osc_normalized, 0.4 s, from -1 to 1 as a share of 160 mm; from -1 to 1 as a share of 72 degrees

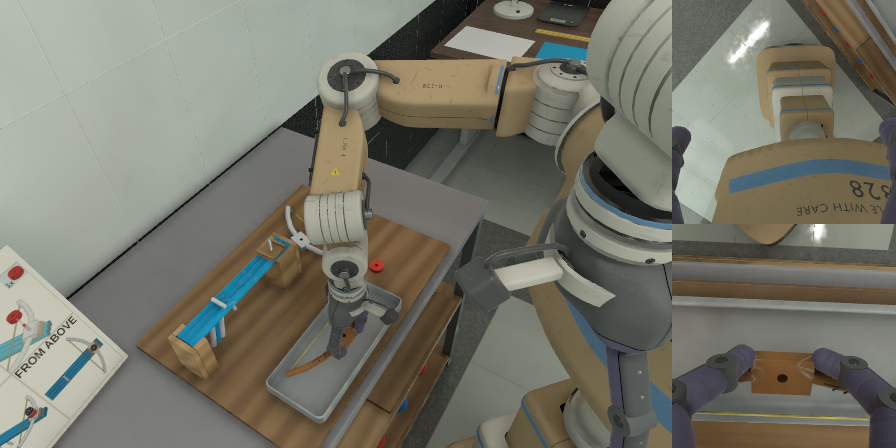R 343 -258 81, 0 0 -100, 76 66 0, 39, tips 0 -28 146, 0 27 146. L 276 68 517, 0 0 -100, 0 -100 0, 126, tips 0 75 146, 0 -74 147. Base. Camera 456 199 848, -15 -69 -71, -96 27 -5

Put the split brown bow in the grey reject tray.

[-0.014, -0.020, -0.236, 0.001, 0.001, 0.013, 0.63, 0.000, 0.000, 0.000, 0.000, 0.000, 0.000, 0.000, 0.002, 0.000, 0.000, 0.000, 0.000, -1.00, 0.000, 0.000, 0.000, 0.000, 0.000, 0.000, 0.000, 0.000, 0.000]
